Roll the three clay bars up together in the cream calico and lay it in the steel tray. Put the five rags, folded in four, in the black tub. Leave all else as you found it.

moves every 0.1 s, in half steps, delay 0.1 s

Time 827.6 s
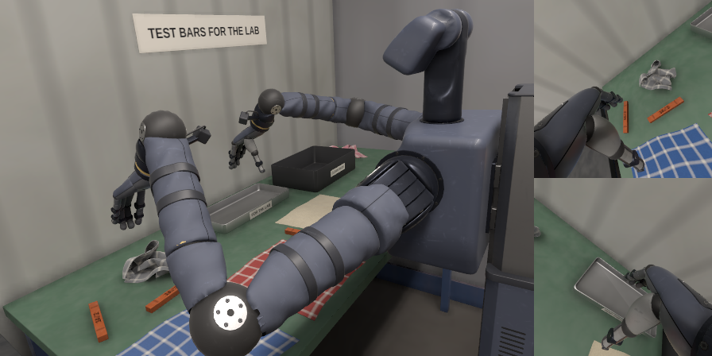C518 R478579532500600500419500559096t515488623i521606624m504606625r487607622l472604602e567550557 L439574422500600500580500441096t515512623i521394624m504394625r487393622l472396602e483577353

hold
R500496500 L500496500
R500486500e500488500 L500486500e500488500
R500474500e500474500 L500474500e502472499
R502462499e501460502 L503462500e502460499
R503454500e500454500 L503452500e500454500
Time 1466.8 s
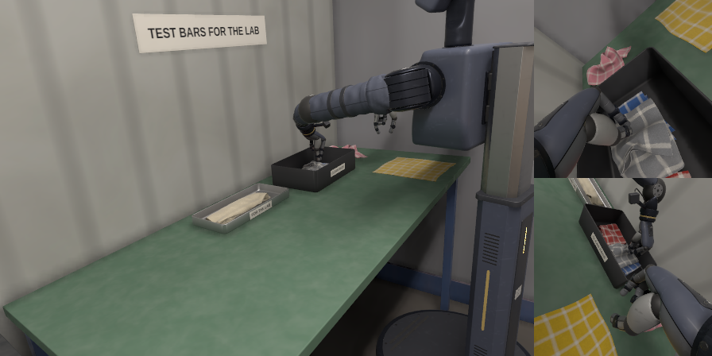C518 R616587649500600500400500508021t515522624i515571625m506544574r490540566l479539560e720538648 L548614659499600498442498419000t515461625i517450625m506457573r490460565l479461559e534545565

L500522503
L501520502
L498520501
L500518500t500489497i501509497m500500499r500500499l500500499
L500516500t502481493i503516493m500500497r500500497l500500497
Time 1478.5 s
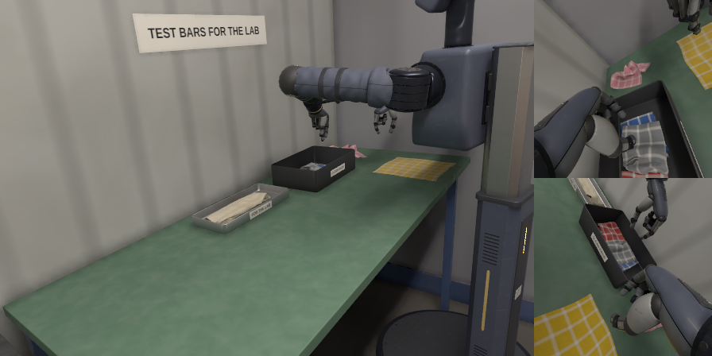C518 R616587649500600500400500508021t515522624i515571625m506544574r490540566l479539560e720538648 L552587648502600505463505407020t515478624i515429625m506457574r490460566l479461559e520520550

R514504499500494500500 L524500492500502500500
R530506500500488500500 L546500485
R543508500500484500500 L566498481498502501500
R553510500500480500500 L580498480498504501500
R557514500500478500500 L588500477498504501500e521464522
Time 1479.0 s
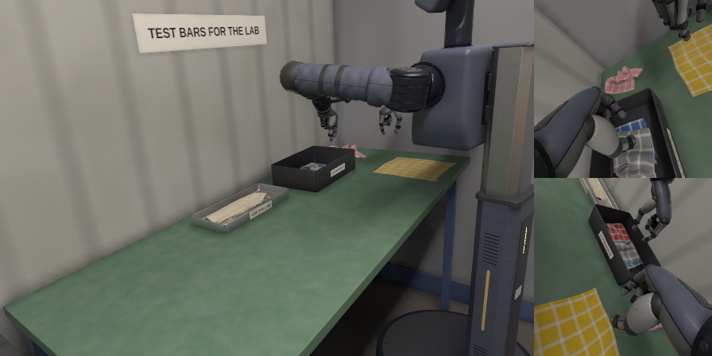C518 R623588650500600500400500498021t515522624i515571625m506544574r490540566l479539560e725536645 L563587645502600504461505408020t515478624i515429625m506457574r490460566l479461559e521517551

R554514502500478500500 L585500474500504500500e524460522
R553514500500480500500 L582498473500504500500
R550514500500480500500 L578500474498504501500
R548514501499482498500 L574502475
R546516501499482498500 L568506474497502500500
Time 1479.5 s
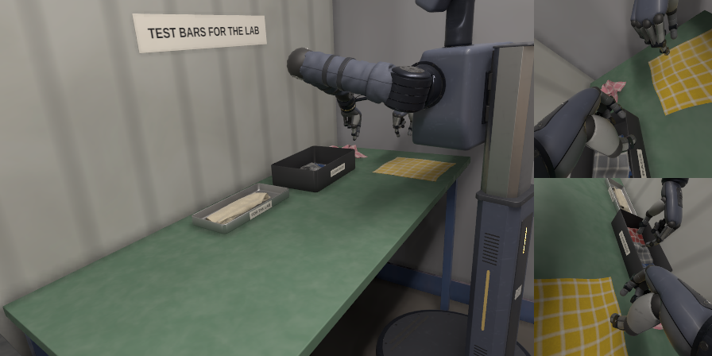C518 R637592650500600500402500479021t515522624i515571625m506544574r490540566l479539560e735531637 L586587638501600503458503409020t515478624i515429625m506457574r490460566l479461559e527509556

R543516500500484500500 L565512474497504500500
R542518499500484500500 L564516475e521504524
R542518499500484500500 L562520476498502501500
R542518499500486500500 L562522476498502501500
R542518499499486498500 L561526474498502501500
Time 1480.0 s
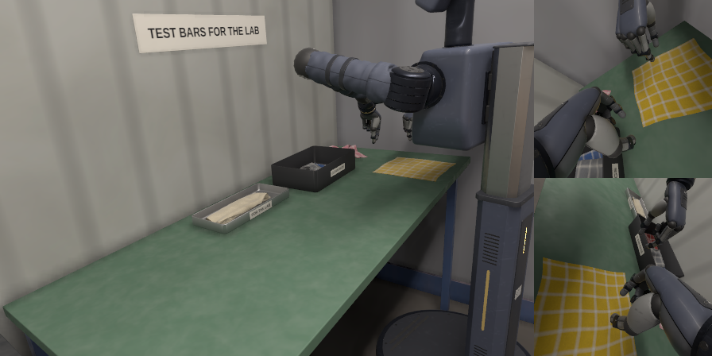C518 R649597650500600500407500464021t515522624i515571625m506544574r490540566l479539560e740527631 L603591631501600501456502410020t515478624i515429625m506457574r490460566l479461559e533509563

R539520498499486498500 L561528474498502501500
R539520498500486500500 L560530473
R540520497500488500500 L558530474500502500500e526530528
R540522497500488500500 L560530473500504500500e529530528
R542524496500490500500 L562530473e528548527
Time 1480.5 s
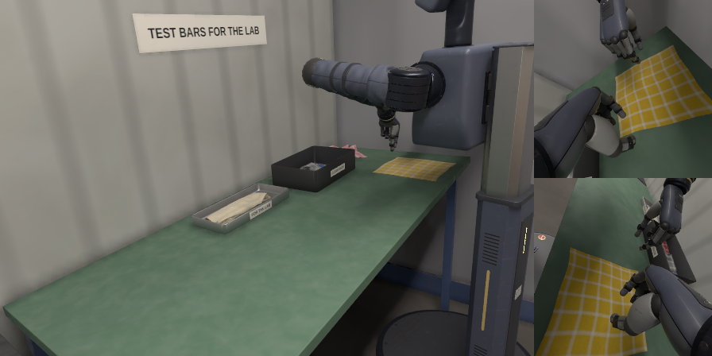C518 R660602649500600500412500453021t515522624i515571625m506544574r490540566l479539560e742524627 L620599624500600501454501411020t515478624i515429625m506457574r490460566l479461559e539517571

R544524495500490500500 L566532471500502500500e522578523
R548526494500490500500 L569534468e523598518
R550530493500490500500 L572536469500502500500e532610513
R552534489499492498500 L573540468e542622506
R550532490500492497500 L572540469500502500500e547614500
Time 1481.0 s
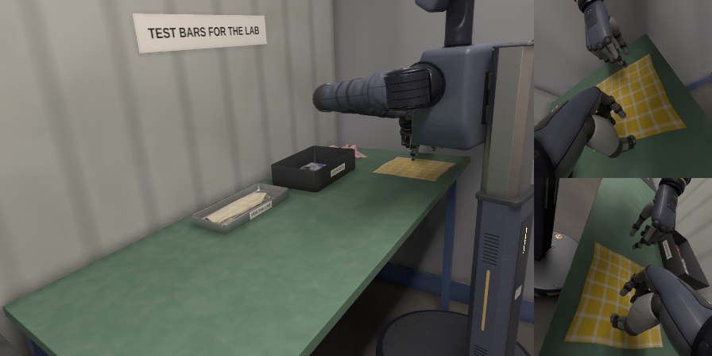C518 R673610647499600500416500445021t515522624i515571625m506544574r490540566l479539560e745521624 L638608615500600500452500412020t515478624i515429625m506457574r490460566l479461559e547539577

R546528491500492500500 L566536471500502500500e550602493
R538524494500494500500 L554530475e544582489
R529518496500496500500 L540522480e536562488
R515510496 L522512489e520534493
hold
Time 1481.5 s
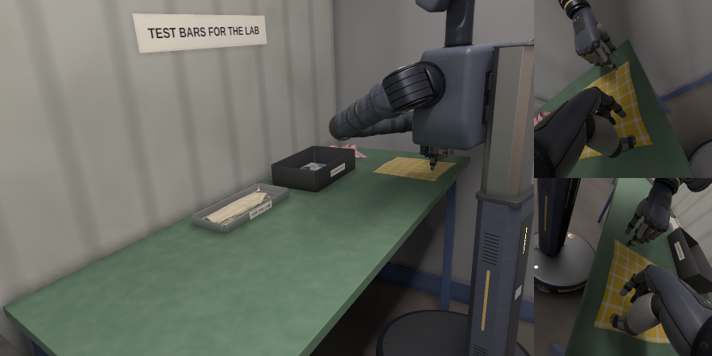C518 R683616646500600500420500441021t515522624i515571625m506544574r490540566l479539560e746520622 L653616609500600500451500413020t515478624i515429625m506457574r490460566l479461559e559564575

L500500500500502500500
hold
hold
R500510500 L500510500e501514492
R501522502500498500500 L501522502500498500500e504530485
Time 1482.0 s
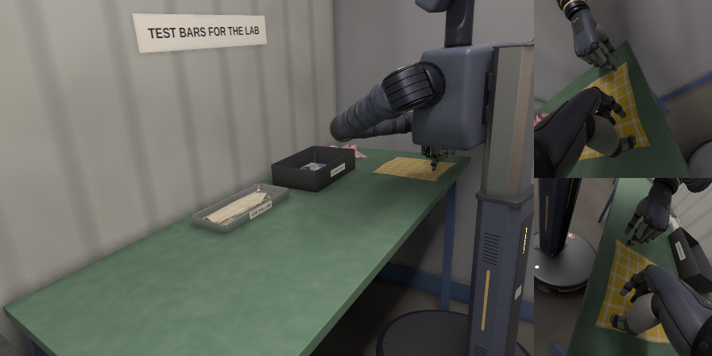C518 R683617646500600500420500441021t515522624i515571625m506544574r490540566l479539560e746520622 L653616609500600500450500413020t515478624i515429625m506457574r490460566l479461559e560565575

R501528502 L501530502e507542480
R501530502 L501532504e508546474
R500530500 L501530502e509540476
R500526500502498499500 L501526502e507532480
R502518499 L500520500500498500500e507526482
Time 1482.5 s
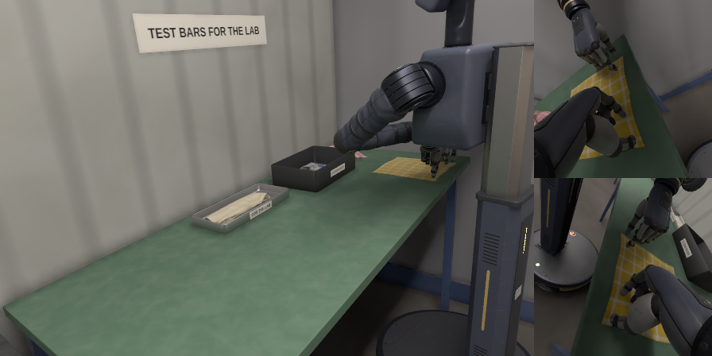C518 R684624646500600500420500440021t515522624i515571625m506544574r490540566l479539560e744523625 L654624609500600500451500413020t515478624i515429625m506457574r490460566l479461559e562575569

R502512499500500500500 L500512500e505524484
R500510500 L500508500e504522485
R500508500 L500508500e503518488
Rt501501500 Le501510492
hold
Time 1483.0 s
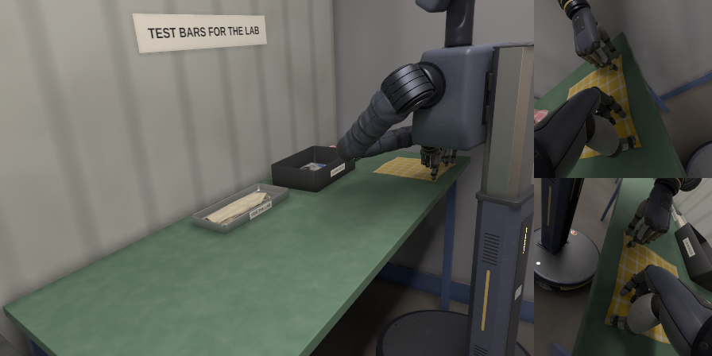C518 R684626646500600500420500439021t514521624i515570625m506544574r490540566l479539560e743524626 L654626610500600500452500412020t515478624i515429625m506457574r490460566l479461559e564581565

Rt501506500i500496500 L500508500500500500500t500494500i500504500
R500508500 Le503514490
Li500504500
Rt500505500i500495500 L500508503t501495500i500505500
Rt500505500 Lt500496500i500506500
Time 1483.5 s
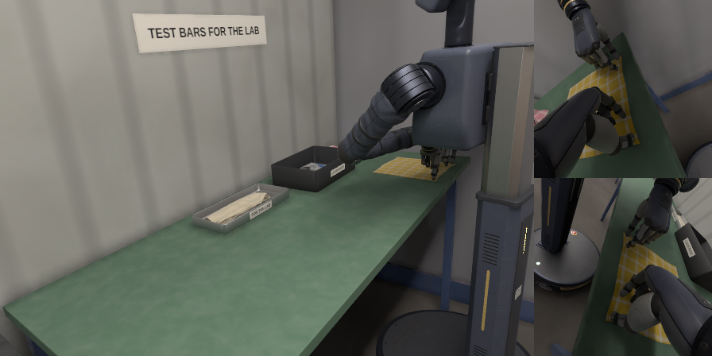C518 R683626645500600500420500439016t515526625i515569625m506544574r490540566l479539560e743524626 L654626609500600500452500412015t515473624i515430626m506457574r490460566l479461559e564583564

Rt500505500i500495500 Lt500496500i500506500
Rt500505500i500499500 Lt500496500i500507500
R502510503t500505500 Lt500496500i501508499
Rt500505500 Lt500495500i500504499
Rt500505500 Lt500495500
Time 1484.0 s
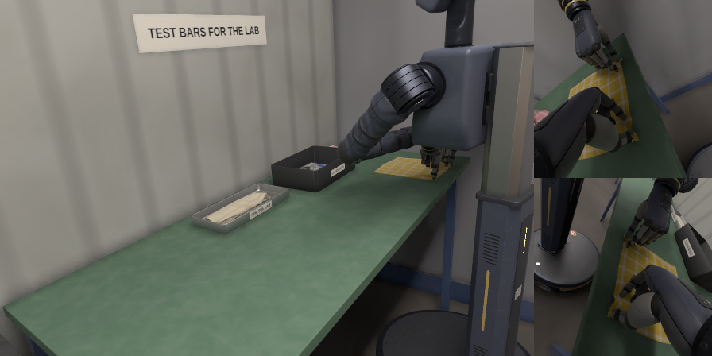C518 R683626645500600500420499439009t515532625i515568626m506544574r490540566l479539560e743524626 L654626610501600501452501412008t515468625i515434626m506457574r490460566l479461559e564583564

Rt500505500 Lt500495500
Rt500505500 Lt500495500
Rt500505500 Lt500495500
Rt500505500 Lt500495500
Rt500506500 Lt500495499
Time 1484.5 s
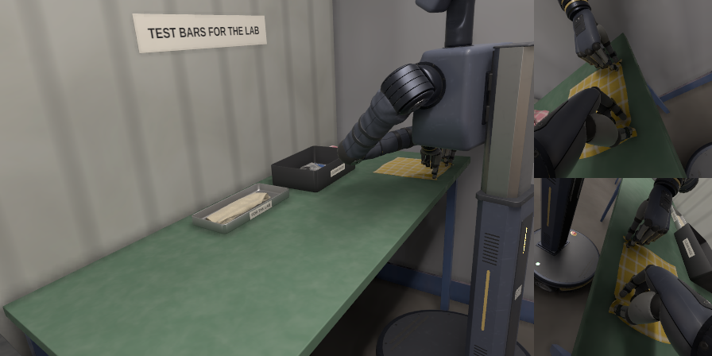C518 R683626645500600500420500439002t515539625i515568626m506544574r490540566l479539560e743524626 L654626610501600501452501412001t515461625i515433626m506457574r490460566l479461559e564583564

Rt500506500 Lt500494499
Rt500505499 Lt500495500
Rt501502498i501495499 Lt500496500
Rt501507498i501489498m500500499r500500498l500500499 Lt500497500
Rt501510497i501485497m500500497r500500497l501500497 Lt500499499i501507499
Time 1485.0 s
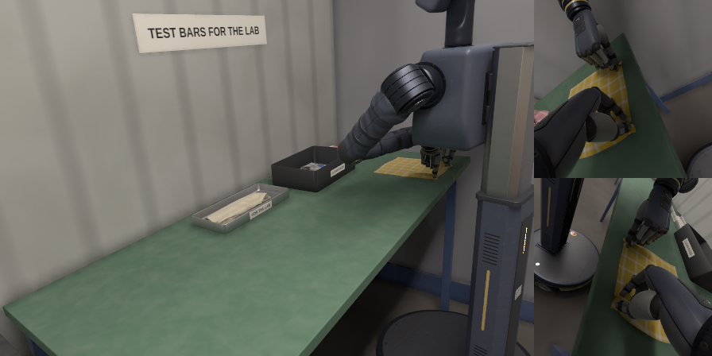C518 R683626645499600500420499439000t515546624i515567626m506544574r490540566l479539560e743524626 L654626610501600501452501412000t515455625i515433626m506457574r490460566l479461559e564583564

Rt501510497i502485497r500500497 Lt500495497i501511497m500500498r500500498l500500499
Rt501508497m500500497r500500497l501501497 Lt501491496i503515496m500500497r500500497l500500497
Ri502486496m500500497r500500497 Li502514496m500500497l501500497e502508493
R504510502t501508497m500500497r500500497l500500498 L500506500m500500497r500500497e507514490
R503510500m500500497r500500497l500500498 L501506502m500500497r500500497l501499498e509514488
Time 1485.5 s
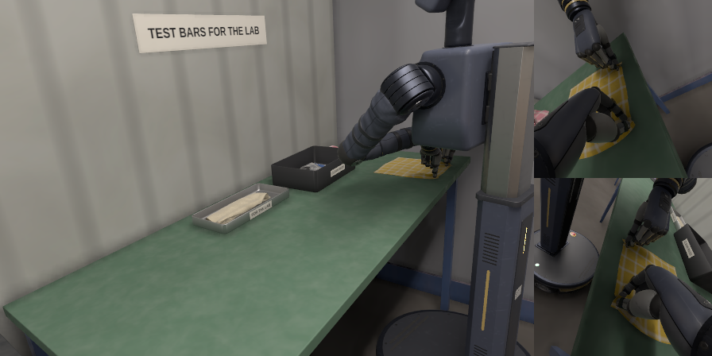C518 R683626645499600499421499439000t515550623i515565626m506544570r490540561l479540555e743524627 L654626610501600501452501412000t516451623i515437625m507457571r490460563l479461557e565583563

R501508502m500500497l500500498 L502506503m500500497l500500498e510514490
R500508500m500500497r500501497l500501498 L504506505m500500497r500500497l500500498e512514489
R497508500m500500497l500501498 L502506506m500500497l500500498e512514489
R496508498m500500497 L503506508m500500497r500499497l500499498e513514490
R495508496m500500497r500501499l500501499 L503506508m500500497l500499498e513514490
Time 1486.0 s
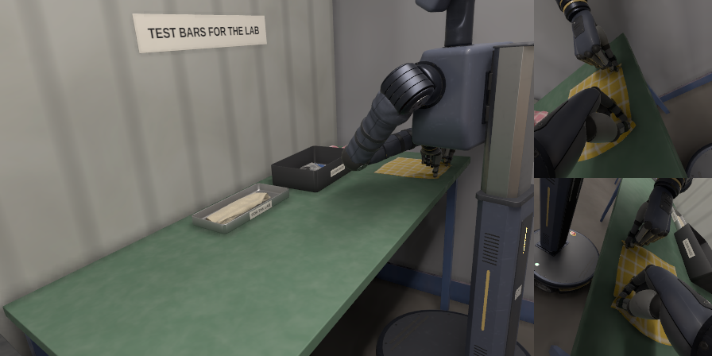C518 R682626645500600500420500439000t515549624i515563625m507545566r490541557l479541552e743524627 L655626611501600500452501412000t516452623i515438625m507456566r491460559l479460553e567587561

R495508496l500501499 L502506506e512514489
R495508496r499501499 L501506504m500499498r499499499l500499499e512514489
Rm500500499r499501499 L501506504r499499499l500499499e512514489
R499508498 Le512514489
R499508498 Lr500499499
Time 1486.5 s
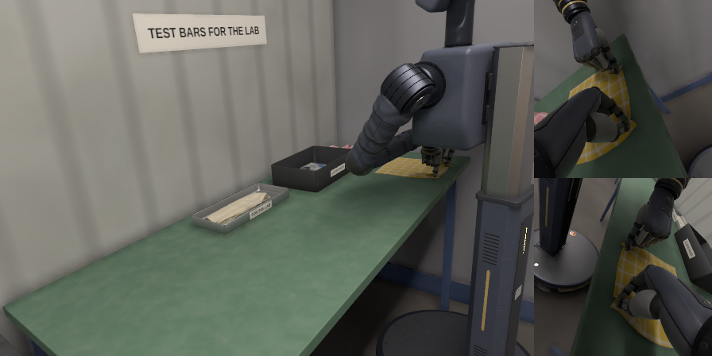C518 R681626644500600500420500440000t515549624i515562625m507545563r490542556l478542551e743524627 L655626612501600500452501412000t516452623i515438625m507455563r490458557l478459551e570591558

hold
Rr500501500 Lr500499499
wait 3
R497500502i502489497 L498500504
R495492504 L495490506t500494497
R492482506 L492480506i501510497
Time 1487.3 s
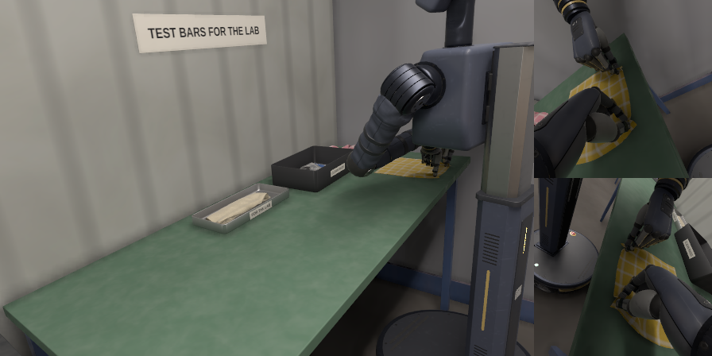C518 R681626644500600500420500439000t515548624i515562625m507545563r490543556l478542551e743524627 L655626613500600500452500412000t516452623i515438625m507455563r490457556l478458551e571592557

R489474506 L492472506
R486466508 L488468507
R482462513 L482462509
R476458518 L476456511
R468452521 L471452514
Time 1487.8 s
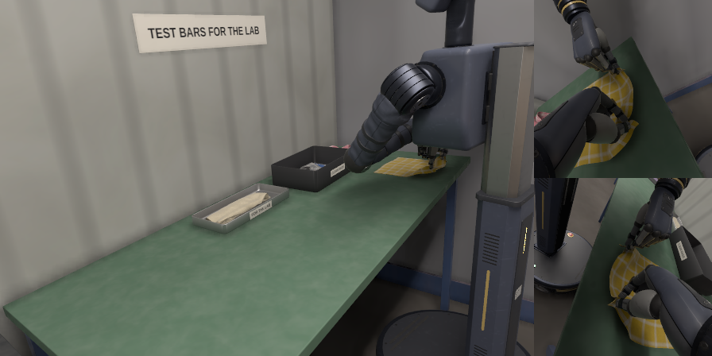C518 R677618647500600500420500439000t516548624i516562625m507545563r490543556l478542551e744523626 L651617615500600500452500412000t516453623i515439625m507455563r490457556l478458551e569589559

R464448522 L466450515e466460525
R465448524i501490497 L465448514e452438536
R465452524 L467450512t500494498e452434536
R467458522 L470456513e459440528
R473464518t501509497 L476464511e466444521
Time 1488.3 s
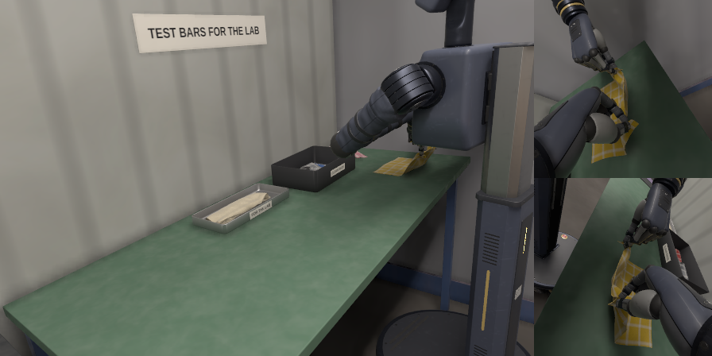C518 R668604653500600500421500439000t515548624i515562625m507545563r490543556l478542551e743524627 L642604619500600500452500412000t516453623i515439625m507455563r490457556l478458551e559577566

R481472514 L480472507e472450516
R489486506 L490486503e484470509
hold
hold
hold
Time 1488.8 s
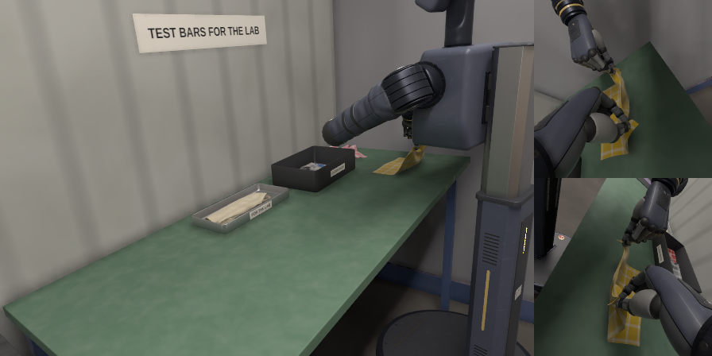C518 R664599655500600500420500439000t515548624i515562625m507545563r490543556l478542551e741526629 L639599620500600500452500412000t516453623i515439625m507455563r490457556l478458551e553567570

R500500500
hold
hold
hold
hold
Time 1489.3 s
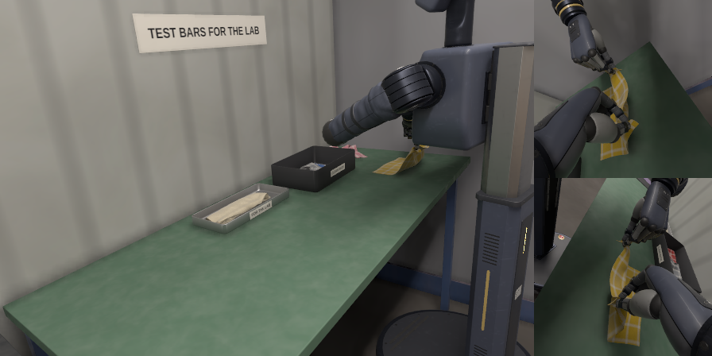C518 R664599655500600500420500439000t515548624i515562625m507545563r490543556l478542551e741526629 L639599620500600500452500412000t516453623i515439625m507455563r490457556l478458551e553567570

hold
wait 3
R492486503500498500500 L491486502e488476507
R485472506500496500500 L480472503500498500500e474452512
R477462510500494500500 L472460506500496500500e468440511
R473456510500494500500 L469456506500496500500e469434508
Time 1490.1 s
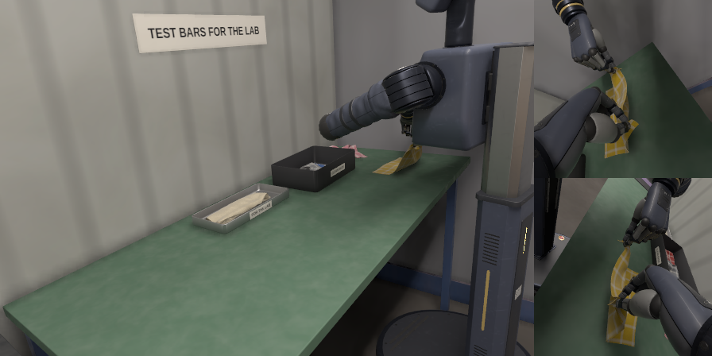C518 R662596656500600500422500438000t515548624i515562625m507545563r490543556l478542551e741526630 L637595621500600500453500412000t516453623i515439625m507455563r490457556l478458551e550562571

R470450513500494500500 L466450505500496500500e465422506
R470448513500492500500 L466448505500496500500e468430501
R468448511500492500500 L465448506500496500500e474452495
R470448510500494500500 L465448504499496498500e474468489
R472450509 L464450502
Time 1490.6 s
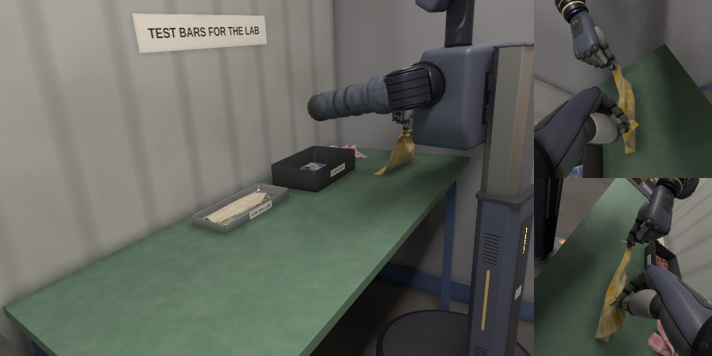C518 R654582660500600500426500433000t515548624i515562625m507545563r490543556l478542551e736529636 L628582622500600500456500410000t516453623i515439625m507455563r490457556l478458551e542545572

R472452506500498500500 L467452500500498500500
R472454499 L470454497
R472454496 L472452493
R470454490 L469452488498500501500
R469452486 L469454486
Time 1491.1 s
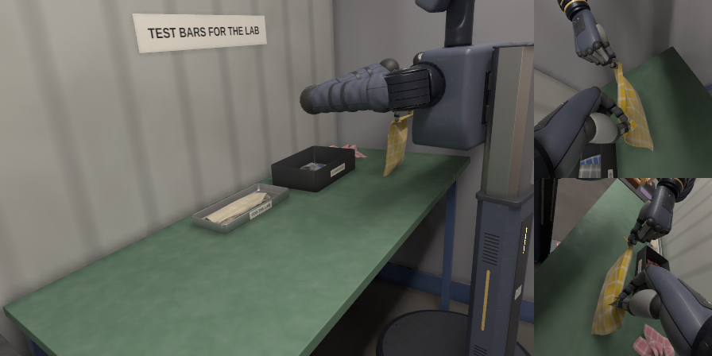C518 R647569660500600500427500432000t515548624i515562625m507545563r490543556l478542551e730531641 L619569622501600500458500409000t516453623i515439625m507455563r490457556l478458551e536538568

R469454486 L469456486
R472462486 L472460486
R476472491 L477472492
R481482494 L480482497
R486496501 L487494502
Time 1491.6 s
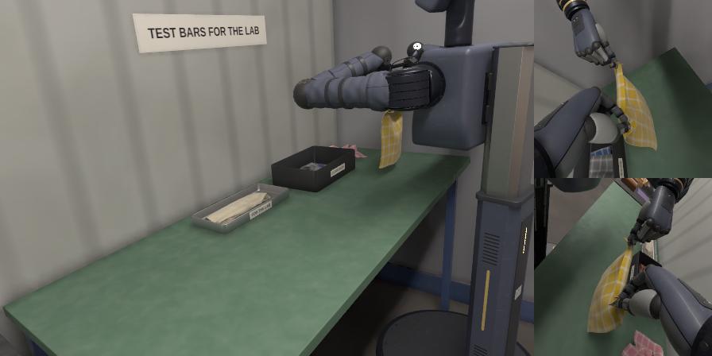C518 R639559657500600500427500432000t515548624i515562625m507545563r490543556l478542551e724532646 L612559619500600500458500409000t516453623i515439625m507455563r490457556l478458551e531533564

R491506504 L491508504
R494516505e497500502 L494518505
R494522505e498498501 L494522505
R494526505 L492524503
R491526504 L491526504
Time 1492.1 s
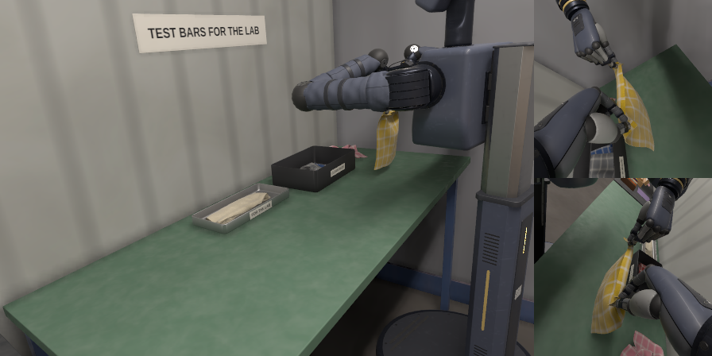C518 R637562658500600500427500432000t515548624i515562625m507545563r490543556l478542551e722532647 L609562620500600499458500409000t516453623i515439625m507455563r490457556l478458551e529534562

R489526506 L490526507
R487524510 L487524510
R486524511 L486524511
R484524512 L483524510
R482524513 L481524512
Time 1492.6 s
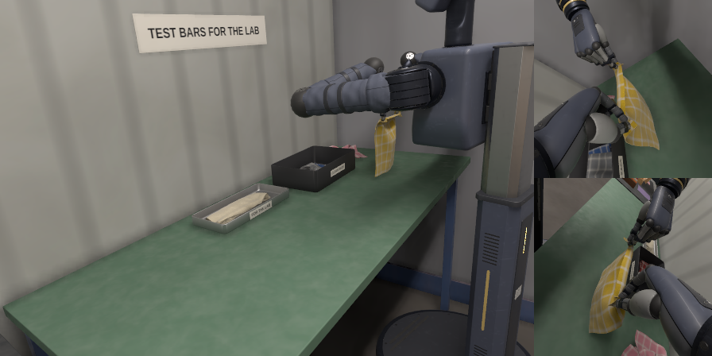C518 R633569660500600500427500432000t515548624i515562625m507545563r490543556l478542551e720534648 L606569622500600499458500409000t516453623i515439625m507455563r490457556l478458551e528539560

R480524513 L481526514e498528491
R480526513 L479526516e498526491
R479526516 L478526514
R479526516 L478526514
R478528514 L478528514
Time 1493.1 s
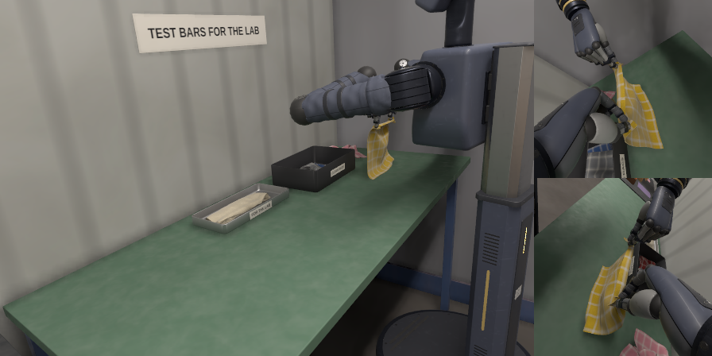C518 R628576665500600500427500432000t515548624i515562625m507545563r490543556l478542551e715537651 L601576626500600499458499409000t516453623i515439625m507455563r490457556l478458551e527544558

R476530515 L476530515
R474532519 L474534519
R472536519 L473536520
R470540520 L470538520
R470540523e464512512 L468540521
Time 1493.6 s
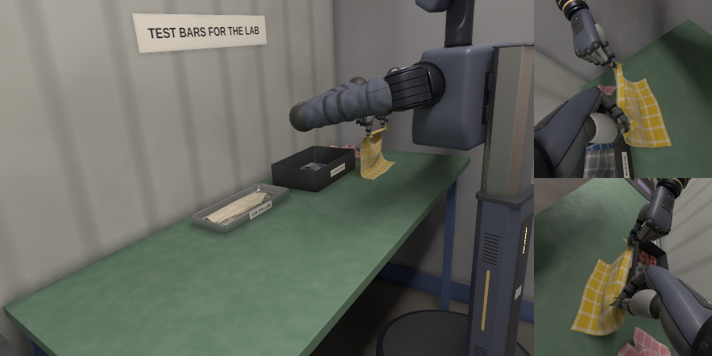C518 R621585669500600500427500432000t515548624i515562625m507545563r490543556l478542551e707541654 L594585631500600499458499409000t516453623i515439625m507455563r490457556l478458551e526549555

R470538520e466510511 L468540521
R472534519 L472536519
R476532518 L476532518
R479526516 L481526514
R486520511 L486520511
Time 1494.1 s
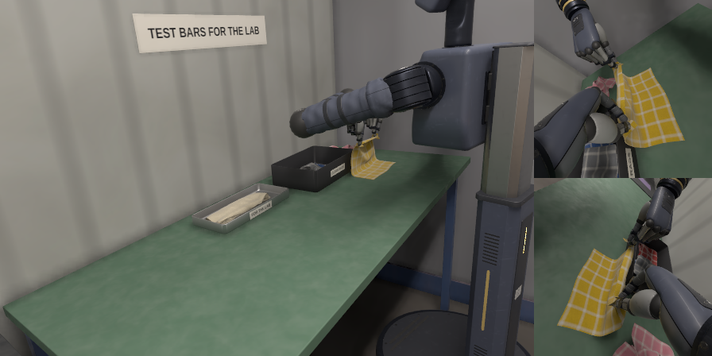C518 R614595675500600500427500432000t515548624i515562625m507545563r490543556l478542551e698545657 L586595637500600499458499409000t516453623i515439625m507455563r490457556l478458551e526554553

R491510504 L491510504
hold
hold
hold
L500500500
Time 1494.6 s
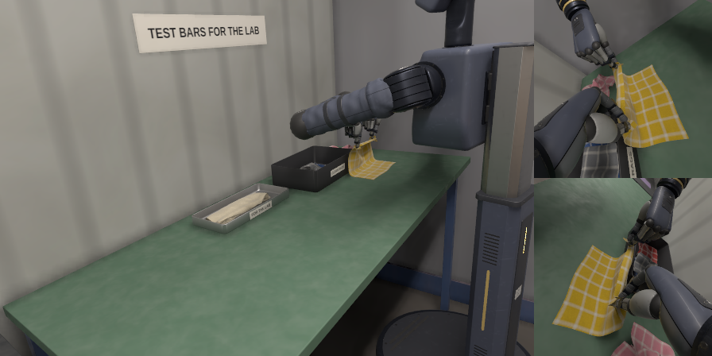C518 R612597676500600500427500432000t515548624i515562625m507545563r490543556l478542551e696546657 L585597638500600500458500409000t516453623i515439625m507455563r490457556l478458551e526555552

R500500500
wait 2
R508508497t501512495i502486496 L508508497t500490496i502512496
R514518492500498500500t501513495 L515516494i502513496
R522524489 L522524489500502500500
R523528488500498500500t501514494i502485495 L523526488
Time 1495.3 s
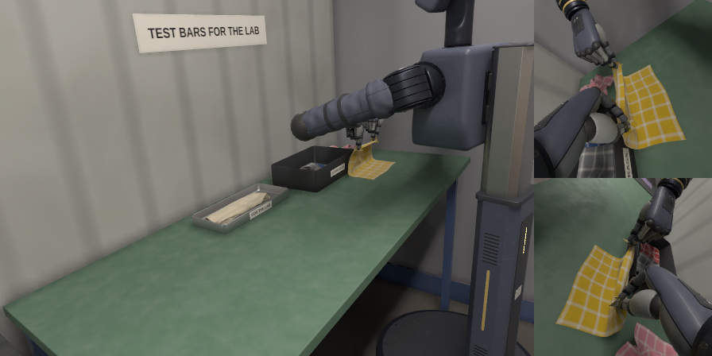C518 R614599675500600500427500431000t515548624i515562625m507545563r490543556l478542551e697547657 L587599637500600500458500409000t516453623i515439625m507455563r490457556l478458551e526556552

R523528488 L523528488
R523528488 L523528488500502500500
R523526488t501514495 L522526486
R522524486 L522526486e506514498
R523524488 L522524486e504510499
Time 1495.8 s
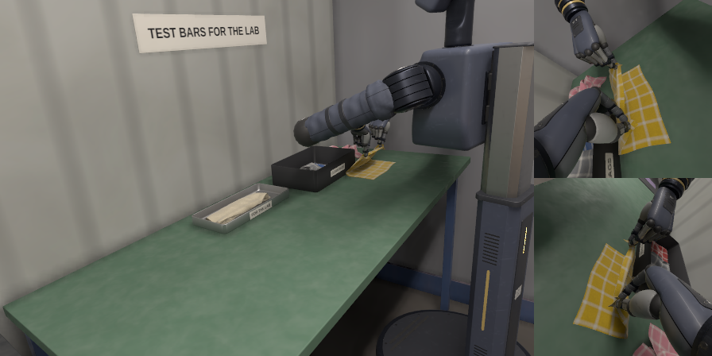C518 R620607671500600500428500431000t515548624i515562625m507545563r490543556l478542551e703549654 L593607633500600499456500410000t516453623i515439625m507455563r490457556l478458551e528561552

R522524486 L522522486
R520522487 L519522488
R517520490 L516522491
R512518493 L514520492
R510518493 L511518492
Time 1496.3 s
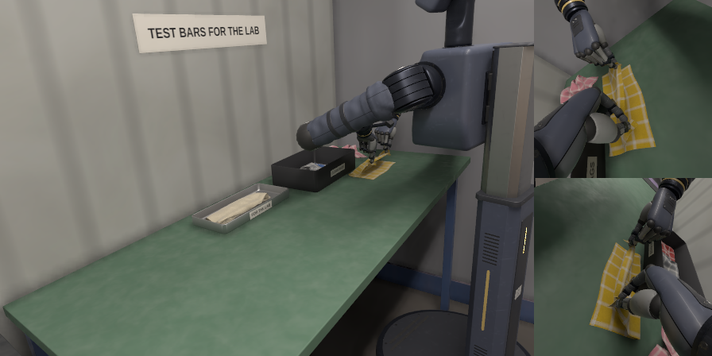C518 R625613668500600500428500431000t515548624i515562625m507545563r490543556l478542551e708549652 L598613630500600499456500410000t516453623i515439625m507455563r490457556l478458551e530564552

R510518493 L510518493
R508516494 L508516494
R506516495 L505516496
R503516498 L503516498
R500516500 L499516498
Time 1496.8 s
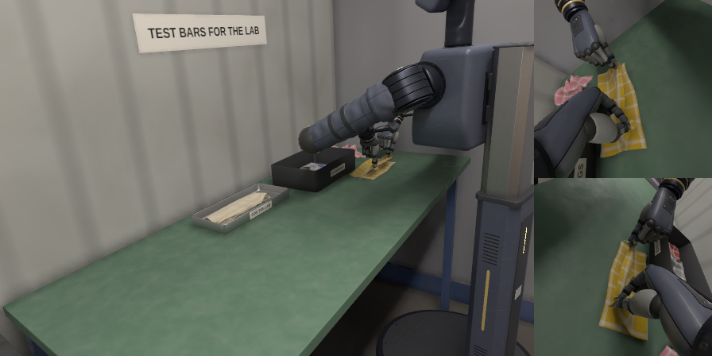C518 R628618667500600500428500431000t515548624i515562625m507545563r490543556l478542551e710550651 L600618629500600499456500410000t516453623i515439625m507455563r490457556l478458551e532567551

R496516501e491500504 L497516500
R497516502 L495516504
R495514504 L495516504
R497516502 L497516502
R497516502 L496516501
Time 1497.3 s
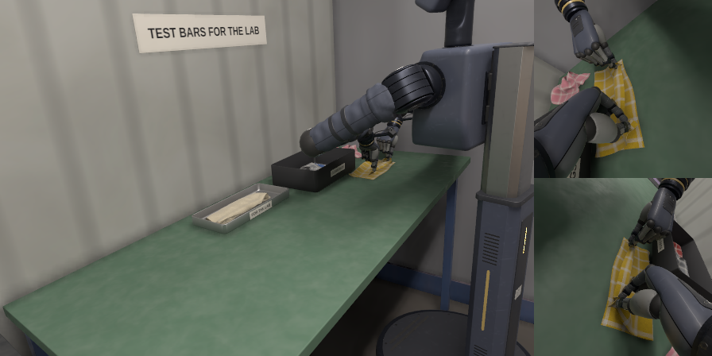C518 R627622667500600500428500431000t515548624i515562625m507545563r490543556l478542551e708551651 L599622629500600499456500410000t516453623i515439625m507455563r490457556l478458551e532569550

R498516501 L498514501
R500514500 L500514500
R500512500 L500512500
R500508500 L500510500
R500504500t501504498i502491497m500500502r500499502l500499501 Lt500498498i501507497m500500502r500501502l500501501
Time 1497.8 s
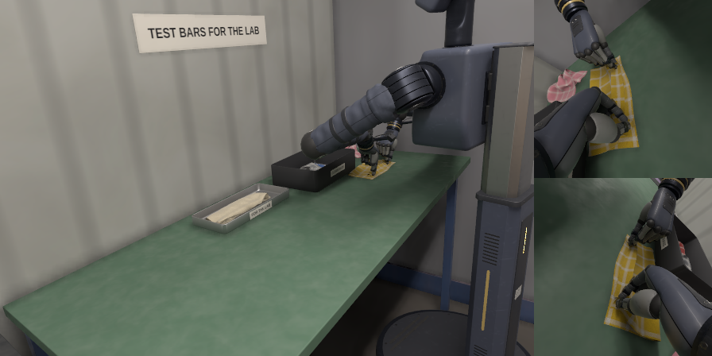C518 R626626668500600500428500431000t515548624i515562625m507545563r490543556l478542551e707553651 L599626630500600499456500410000t516453623i515439625m507455563r490457556l478458551e533571550

Rt500489500i500501499m500499503r500499503l500499503 L499502498t499513501i500497499m500501504r500502507l500501503
Rt500478501i500508500m500499509r500498508l501497506 Lt499523501i500491500m499501509r500502506l501503506
Rt499475500i499510501m500499506r500498507l501498507 Lt499524501i499489501m500501506l501502507
Rt499476500 Lt500519500m500500503r500500502
Rt500481498i500505500m500500502r500500502 Lt500513500m500500502r500500502
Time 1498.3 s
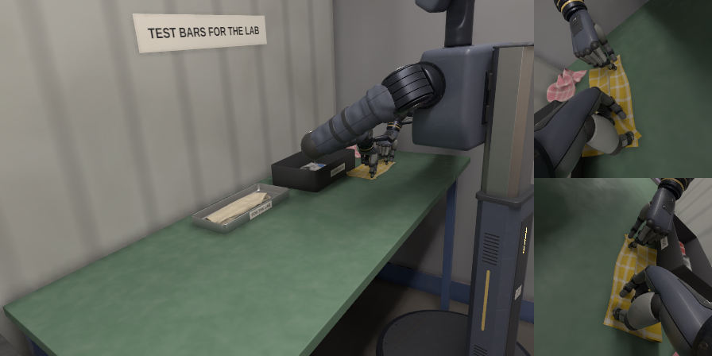C518 R626626668500600500428500431013t515529624i515569625m507544571r490540564l479539558e707553651 L599626629500600500456500410016t515474624i515430625m506457571r490460562l479461558e533571549

R501502502t500487499r500500502 Lt500509500r500500502
Rm500500502r500500501 Lt500503501m500500502r500500502
Rt500504501i500497500m500500502 L499500498t500497501i500501500m500500502r500500502
R503502500t501514500i501491499m500500499r500500498l500501499 L499500496t501489500i501507499m500500501r500500501l500499499
R504502502t500504501i499500500m500500501r500500501l500500501 L498500494t501485498i502512498m500500497r500500497l501500497
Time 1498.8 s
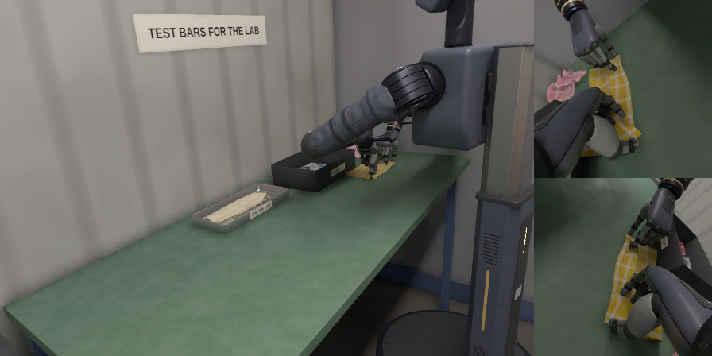C518 R627626668500600500428500431026t515516624i515571625m507544573r490540566l479539559e707553651 L599626629500600499456500410024t515482625i515429625m506457573r490460566l479461559e533571549

R506502505i499500500r500500501l500500501 L496500495t500498500i500501500m500499501r500500501l500500501
R505500506t500503500i500496500m500500501r500500499l501500500 L496500495t500497500i500502500m500500501r499500500l500500501
R505500506t500510498i501490498m500500497r500500497l501500497 L498500494t500496499i500504499m500500498r500499498l500499498
R505502506i502490498 L498500494t499504501i499495501m500500501r500500501l500500501
R504502505t500505499m500500497r500500497l501500497 L498500494t499506501
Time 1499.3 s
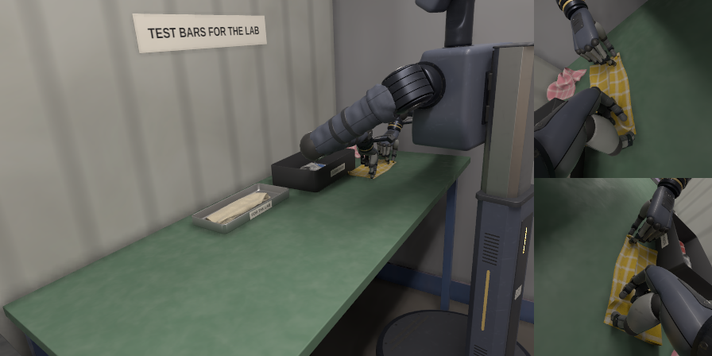C518 R628626669500600500428500431011t515527623i516562624m507543572r490540564l479539558e707553651 L598626628500600500456500410009t516471623i516437624m507457571r490459564l479460557e532572548

R504500505t500500501i500500501m500500497r500500497l501500497 L496500495r500500502l500500502
R505498504t500498501i499502501m500500497r500500497 L496500495t500502500i500497500
R505500504t500498501r500501498l500501499 L498500494i500498500
R502500503m499500500r500501500 L499500496
R502496503m499500502r500501501l500500501 L498496497
